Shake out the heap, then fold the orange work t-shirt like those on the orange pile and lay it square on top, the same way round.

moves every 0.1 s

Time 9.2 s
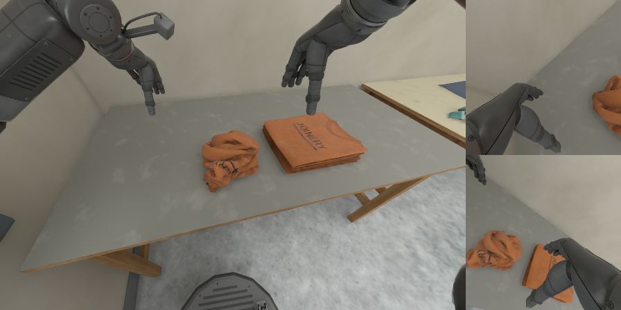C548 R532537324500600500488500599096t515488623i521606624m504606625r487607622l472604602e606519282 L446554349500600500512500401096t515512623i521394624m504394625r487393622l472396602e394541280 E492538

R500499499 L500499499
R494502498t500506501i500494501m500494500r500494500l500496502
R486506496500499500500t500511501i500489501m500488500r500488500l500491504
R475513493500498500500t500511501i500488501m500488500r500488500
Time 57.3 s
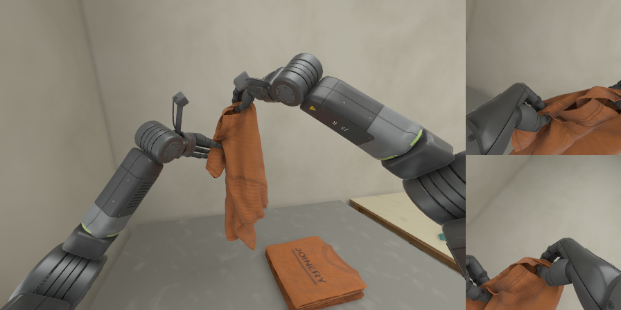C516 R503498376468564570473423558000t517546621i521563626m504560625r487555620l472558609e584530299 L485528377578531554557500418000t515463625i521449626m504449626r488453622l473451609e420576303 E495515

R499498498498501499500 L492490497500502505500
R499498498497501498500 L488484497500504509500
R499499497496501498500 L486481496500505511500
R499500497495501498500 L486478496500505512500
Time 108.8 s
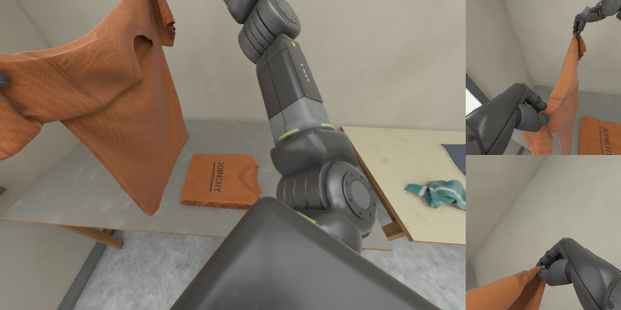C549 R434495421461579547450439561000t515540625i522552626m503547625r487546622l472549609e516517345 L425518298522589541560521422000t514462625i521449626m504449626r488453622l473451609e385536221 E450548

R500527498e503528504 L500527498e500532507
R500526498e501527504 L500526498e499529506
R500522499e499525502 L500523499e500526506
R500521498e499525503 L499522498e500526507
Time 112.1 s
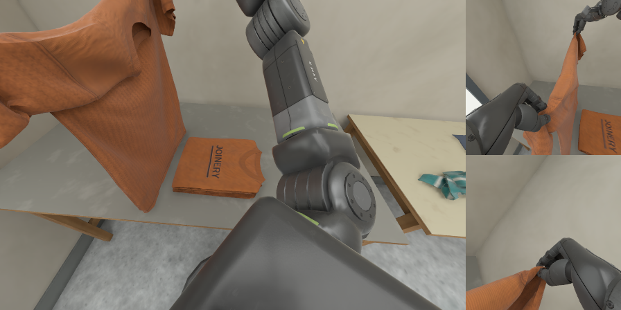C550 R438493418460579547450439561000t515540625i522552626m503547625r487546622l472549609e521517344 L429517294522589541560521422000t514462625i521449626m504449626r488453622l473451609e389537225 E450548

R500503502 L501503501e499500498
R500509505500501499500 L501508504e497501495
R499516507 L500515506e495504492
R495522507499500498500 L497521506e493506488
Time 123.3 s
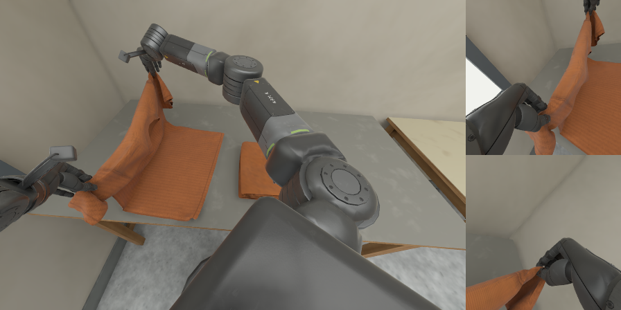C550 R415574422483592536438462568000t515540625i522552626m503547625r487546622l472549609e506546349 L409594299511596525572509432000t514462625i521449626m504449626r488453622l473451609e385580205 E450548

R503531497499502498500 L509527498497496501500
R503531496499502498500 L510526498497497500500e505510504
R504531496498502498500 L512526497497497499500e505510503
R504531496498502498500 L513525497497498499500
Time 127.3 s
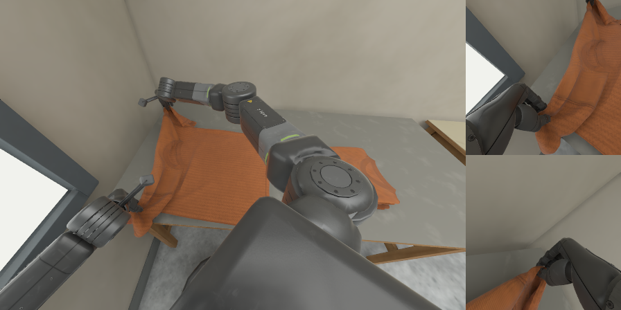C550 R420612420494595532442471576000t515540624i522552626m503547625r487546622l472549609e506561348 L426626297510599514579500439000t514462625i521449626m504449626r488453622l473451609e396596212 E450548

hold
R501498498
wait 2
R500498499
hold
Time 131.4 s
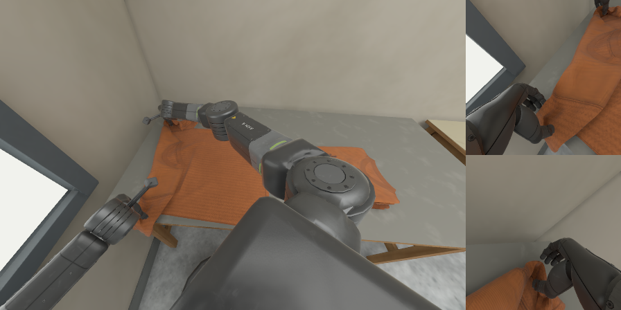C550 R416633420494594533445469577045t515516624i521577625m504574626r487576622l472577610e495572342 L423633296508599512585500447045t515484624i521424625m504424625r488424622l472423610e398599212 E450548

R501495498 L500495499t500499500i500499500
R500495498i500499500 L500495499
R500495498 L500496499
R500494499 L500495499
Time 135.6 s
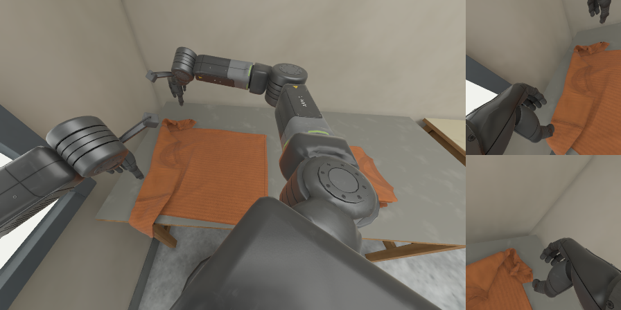C550 R443591402491599514448483584044t515517624i521576625m504576625r487576622l472579609e537550352 L431594310506600506577500436044t515483624i521424625m504424625r488423621l472421609e395562234 E450548

B481514448
B478516442
B479516444
L499500500 B482513454
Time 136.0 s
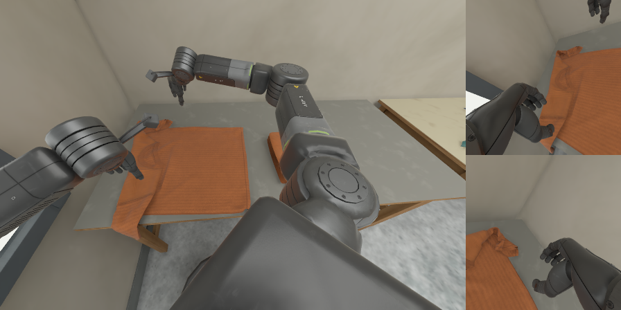C550 R443590403491598515448482584044t515517624i521576625m504576625r487576622l472579609e536550353 L431593310505600507577500436044t515483624i521424625m504424625r488423621l472421609e394562235 E450548

B489507471
hold
hold
R499501502
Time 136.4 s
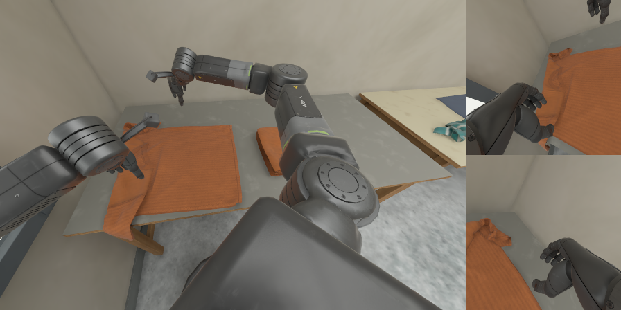C550 R443591403491598515448483584044t515517624i521576625m504576625r487576622l472579609e536551353 L431593311505600507577500436044t515483624i521424625m504424625r488423621l472421609e394562235 E450548

hold
hold
hold
hold
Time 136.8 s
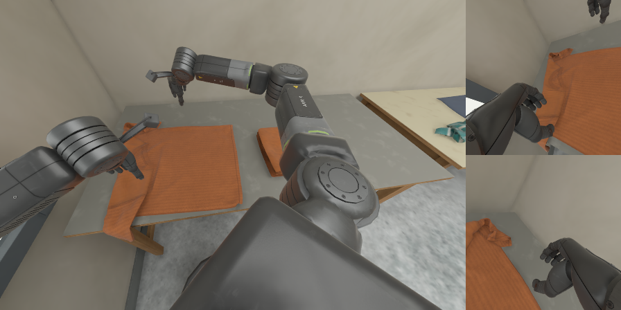C550 R443591403491599515448483584044t515517624i521576625m504576625r487576622l472579609e536550353 L431593311506600507577500436044t515483624i521424625m504424625r488423621l472421609e394562235 E450548

hold
hold
hold
R508500493500501500500t500499500i500502500m500502500r500502500l500501500
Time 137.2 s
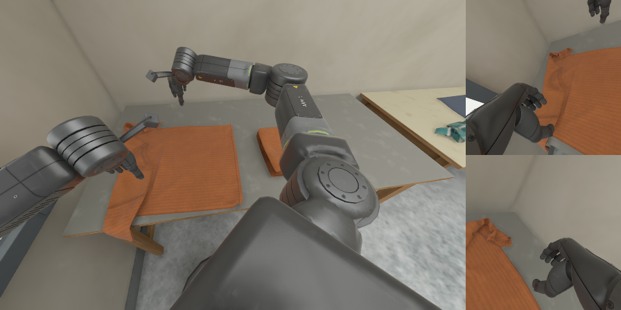C550 R443591403491599514448483584044t515517624i521576625m504576625r487576622l472579609e536550353 L431593311506600506577500436044t515483624i521424625m504424625r488423621l472421609e395562235 E450548

R517502486499503499500t500493500i500507500m500507500r500508500l500506500
R529506479498505499500t500488500i500513500m500512500r500513500l500511500
R535509474497506499500t500483500i500516500m500516500r500516500l500514498
R538512472497506498500t500482500i500518500m500518500r500515499l500514496
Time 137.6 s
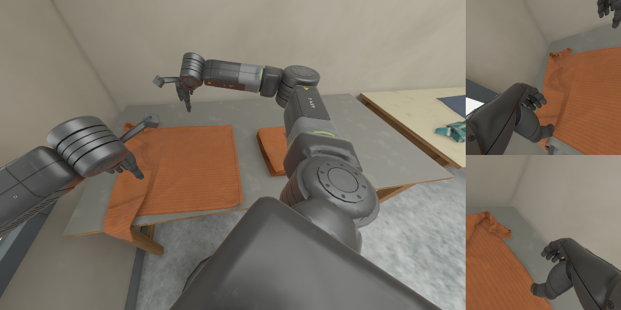C550 R453594396493599513453485587067t515506625i521588626m504588626r487589622l472591609e546551352 L431593311506600507577500436044t515483624i521424625m504424625r488423621l472421609e395562235 E450548

R537515472496506498500t500482499i500514500m500518500r500514500l500513494
R537518472496506498500t500488498i500509499l500510495
R537519473496507498500i500506499r500506500
R536520474496507498500r500505500
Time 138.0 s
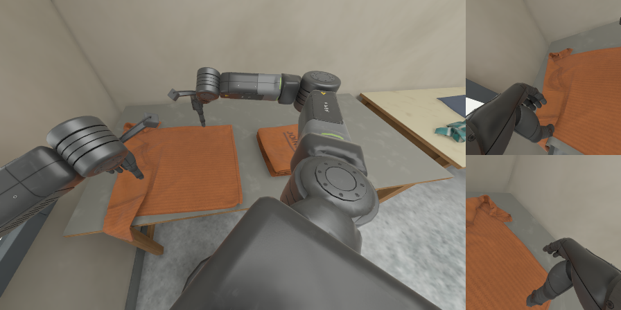C550 R468601385496600508461491592096t515489623i521601626m504605626r487603622l472603603e559553348 L431593311506600507577500436044t515483624i521424625m504424625r488423621l472421609e394562235 E450548

R536522474496507498500m500501500
R535524474496507498500
R534525476497507498500
R533528478497507498500
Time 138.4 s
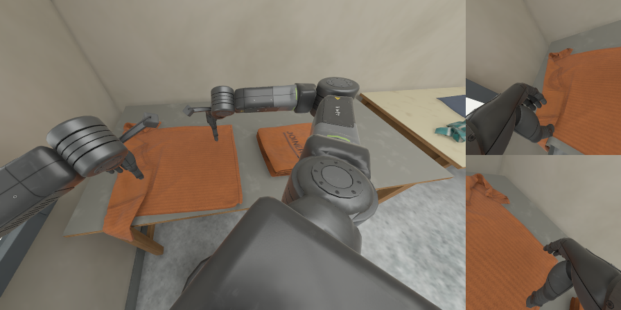C550 R482611375499600504470496595096t515488623i521604625m504606626r487607622l472604602e569554344 L431593311506600507577500436044t515483624i521424625m504424625r488423621l472421609e394562235 E450548

R531531478498507499500
R530533479498507499500
R527534481498506500500
R521529485498505500500
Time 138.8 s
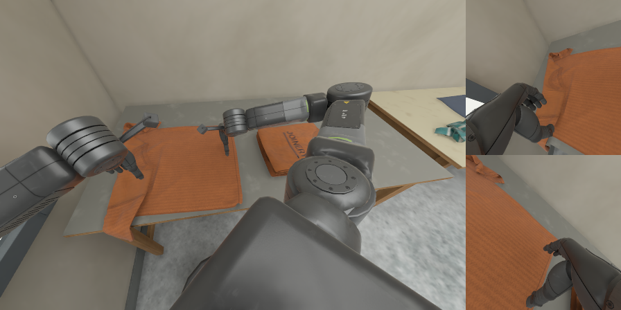C550 R495624367500600501480499598096t515488623i521604625m504606626r487607622l472604602e576555340 L431593311506600507577500436044t515483624i521424625m504424625r488423621l472421609e394562235 E450548

R515521489499504500500
R508510494
R503503498500501499500
hold
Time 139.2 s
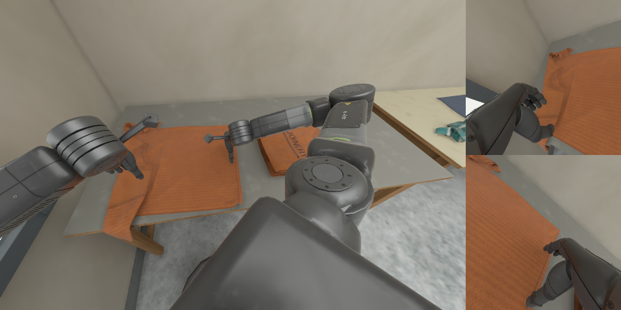C550 R499630364500600500483500599096t515488623i521604625m504606626r487607622l472604602e578556339 L431593311506600507577500436044t515483624i521424625m504424625r488423621l472421609e394562235 E450548

hold
hold
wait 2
R499500499
R498500499
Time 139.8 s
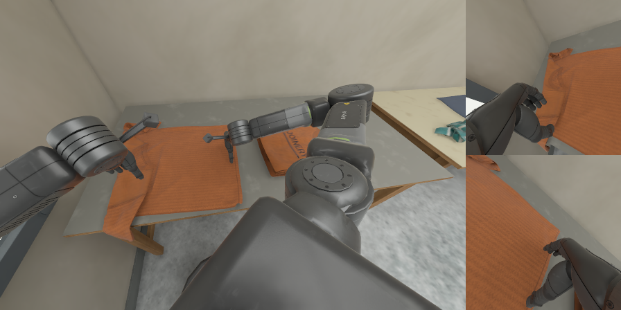C550 R499631364500600500483500599096t515488623i521604625m504606626r487607622l472604602e577556339 L431593311506600507577500436044t515483624i521424625m504424625r488423621l472421609e394562235 E450548

hold
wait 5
E509500
E532498
E563495
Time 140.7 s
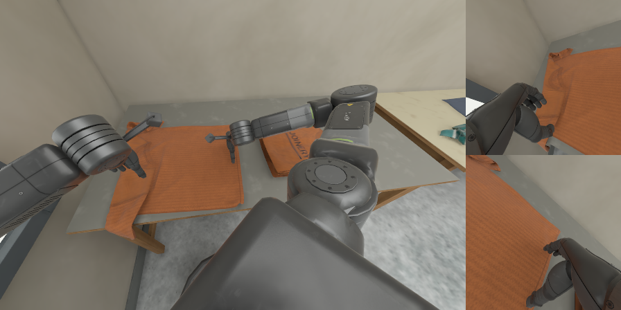C550 R503631364500600500487500599096t515488623i521604625m504606626r487607622l472604602e581556336 L434593313506600506574500433044t515483624i521424625m504424625r488423621l472421609e394562239 E452548

E585493
E588493
E567495
hold
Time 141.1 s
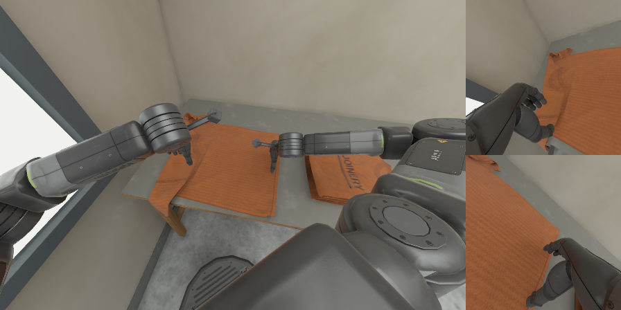C549 R549631354500600500521500598096t515488623i521604625m504606626r487607622l472604602e613556301 L467594329508600504547500412044t515483624i521424625m504424625r488423621l472421609e404563272 E472546

hold
hold
hold
hold
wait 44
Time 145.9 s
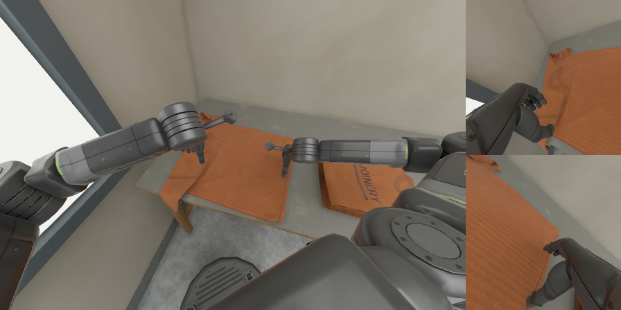C549 R556631351500600500527500596096t515488623i521604625m504606626r487607622l472604602e617556295 L473594331508600504542500409044t515483624i521424625m504424625r488423621l472421609e407563278 E475546

R500501499
R500504499
R499508499
R499511499
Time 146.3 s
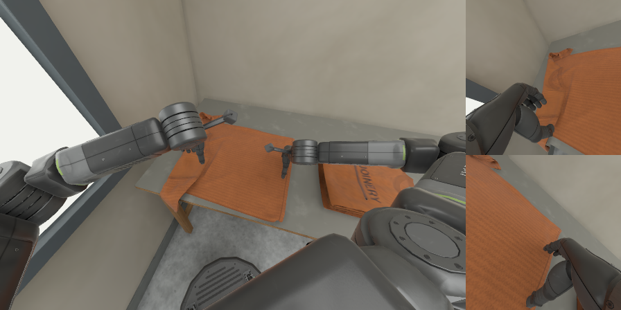C549 R556634351500600500527500596096t515488623i521604625m504606626r487607622l472604602e617557295 L473594331508600504542500409044t515483624i521424625m504424625r488423621l472421609e407563278 E475546

R499512499
R500511499
R500509499
R499507499
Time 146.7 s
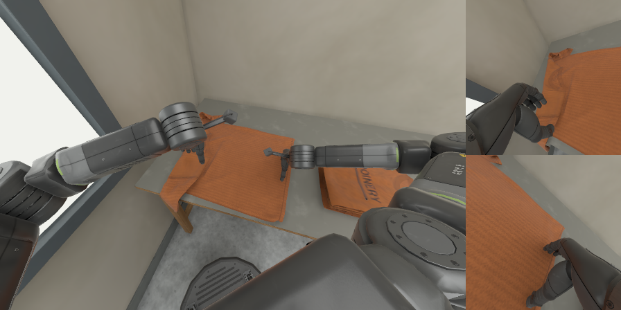C549 R556638351500600500527500596096t515488623i521604625m504606626r487607622l472604602e616558297 L473594331508600504542500409044t515483624i521424625m504424625r488423621l472421609e407563278 E475546

R499503499
hold
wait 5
R499500499
R499501499
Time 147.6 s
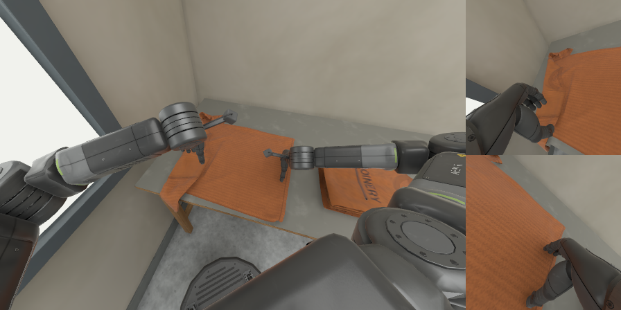C549 R556639351500600500527500596096t515488623i521604625m504606626r487607622l472604602e615558297 L473594331508600504542500409044t515483624i521424625m504424625r488423621l472421609e407563278 E475546

hold
R500500500
hold
hold
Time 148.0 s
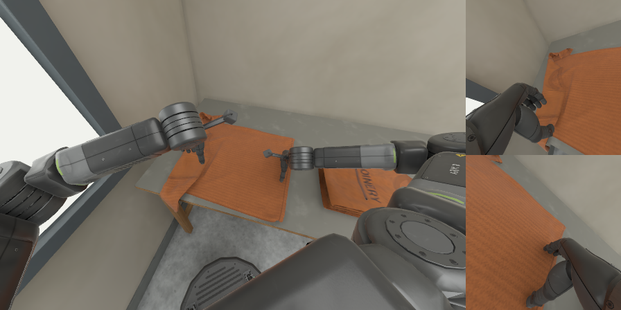C549 R556640351500600500527500596096t515488623i521604625m504606626r487607622l472604602e615559297 L473594331508600504542500409044t515483624i521424625m504424625r488423621l472421609e407563278 E475546

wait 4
R499500499
R499501499
hold
R500500499
hold
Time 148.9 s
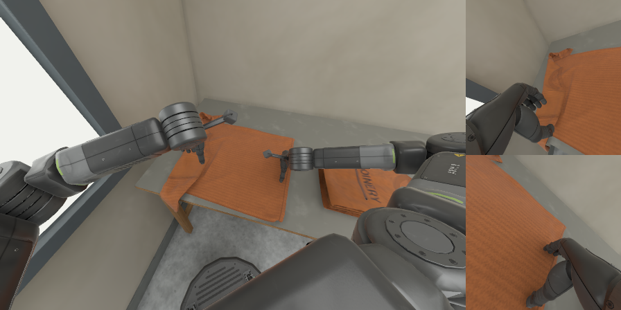C549 R556640351501600500527499596096t515488623i521604625m504606626r487607622l472604602e615559298 L473594331508600504542500409044t515483624i521424625m504424625r488423621l472421609e407563278 E475546

hold
Rm500500499
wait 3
R499500499
R499502499
Rm499500501
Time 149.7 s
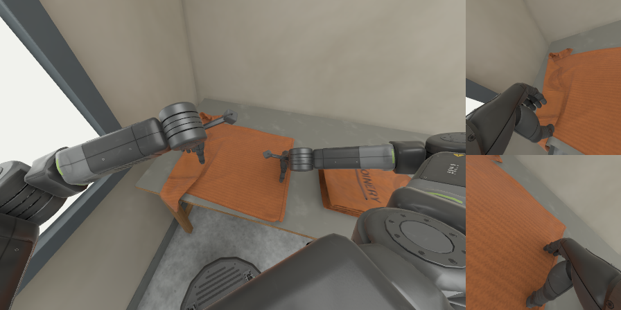C549 R556641351501600501527499596096t515488623i521604625m504606624r487607622l472604602e615559298 L473594331508600504542500409044t515483624i521424625m504424625r488423621l472421609e407563278 E475546

Ri500502499
Rt501499500
Ri500503499
hold
Ri501504499
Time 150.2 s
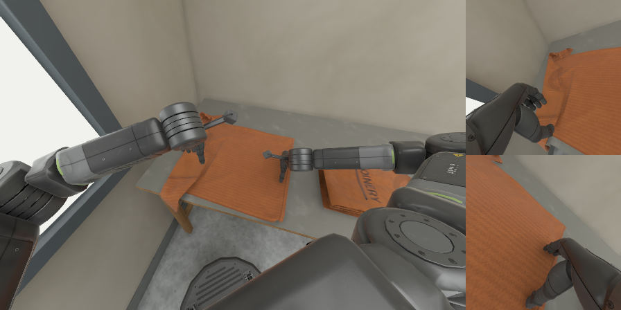C549 R556641351501600501527499596096t515487623i521605624m504606625r487607622l472604602e615559298 L473594331508600504542500409044t515483624i521424625m504424625r488423621l472421609e407563278 E475546

hold
Ri500499500m500501501
R502501499t500501500
R505501500
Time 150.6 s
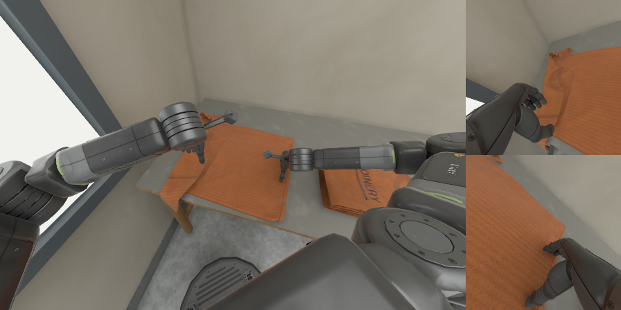C549 R557641351501600501527499596096t515488623i521602625m504607626r487607622l472604602e615559298 L473594331508600504542500409044t515483624i521424625m504424625r488423621l472421609e407563278 E475546

R509502501499499501500i500503499
R512502501499498501500
R515502500i500505498
R516502500498499500500t500501500i500503499m499499500
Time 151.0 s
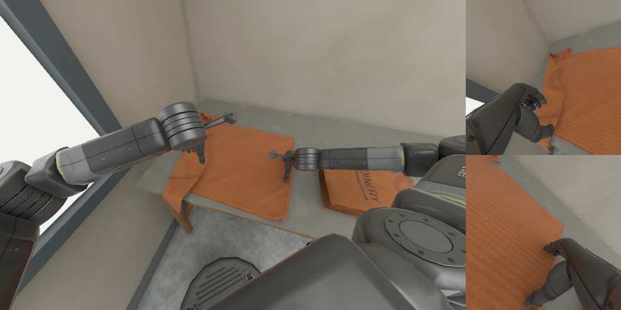C549 R561641352500600501524499597096t516488623i521604625m505608625r487607622l472604602e618557294 L473594331508600504542500409044t515483624i521424625m504424625r488423621l472421609e407563278 E475546

R516501500498498500500t500502500
R516501500499498500500t500503500m499498500
R516502499499499500500i500501500
R516501499t499500500
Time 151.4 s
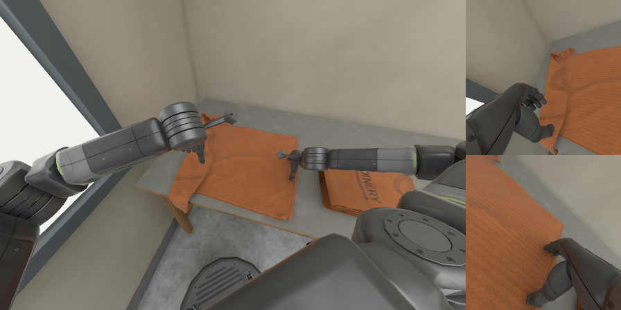C549 R567641352500600501521499598096t516491623i521606624m505607625r487607622l472604602e620555290 L473594331508600504542500409044t515483624i521424625m504424625r488423621l472421609e407563278 E475546

R517501498499500500500t499498500m498498501
R516501498
R516501498499500500500t499500500
R516501498499500500500t500502500
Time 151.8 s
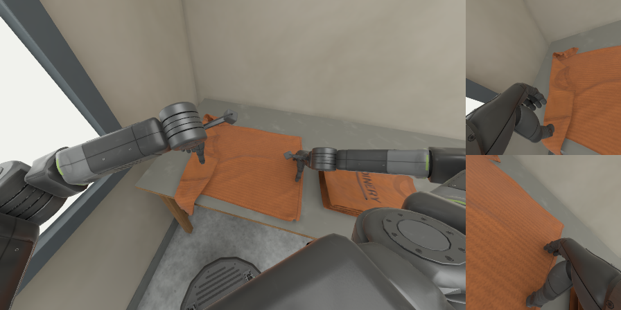C549 R573641352500600501521499598096t515489623i521606624m504607625r487607622l472604602e622553285 L473594331508600504542500409044t515483624i521424625m504424625r488423621l472421609e407563278 E475546

R516501498t500503500e506498488
R516501497499500500500
R514501497
R511501497499500500500m498498500
